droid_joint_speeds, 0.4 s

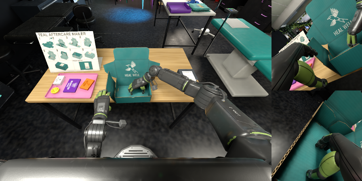R joints 60 18 -77 61 96 -58 -63, 513 -14 817, 1 0 -100, -5 100 0, 71, tips 15 6 125, 21 90 126, 3 93 125, -12 95 122, -28 96 107. L joints -29 -8 -12 134 -26 -35 13, 389 155 910, 57 5 -82, -82 -8 -57, 74, tips 15 -7 126, 20 -95 127, 4 -98 126, -12 -108 121, -28 -106 101. Torso joints 472. Base. Head 0 54. Camera 92 0 1431, 58 0 -81, 0 -100 0

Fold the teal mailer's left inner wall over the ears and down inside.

[0.00, 0.00, 0.00, 0.00, 0.00, 0.00, 0.00, 0.19, 0.002, -0.006, -0.003, -0.001, 0.002, -0.002, 0.000, 0.005, -0.001, 0.000, 0.000, 0.000, 0.000, 0.000, 0.000, 0.01, 0.00, -0.05, 0.00, -0.09, -0.05, 0.06, 0.00, 0.000, 0.000, 0.000, 0.001, 0.002, 0.002, -0.001, -0.007, -0.001, 0.000, 0.000, 0.000, 0.000, 0.000, 0.000, -0.001, 0.000, 0.000, 0.000, 0.00, 0.00]
